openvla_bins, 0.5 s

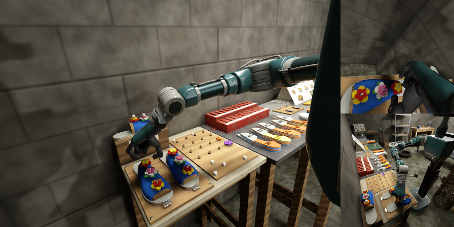R -81 159 535, 11 94 32, -99 7 14, 29, tips 16 17 107, 16 77 107, 6 44 74, -10 40 66, -21 39 60. Base. Camera 419, -10 -94 -32

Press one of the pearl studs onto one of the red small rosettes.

134 136 117 120 61 106 77 128 128 128 128 128 128 128 128 128 128 128 128 128 128 128 128 128 128
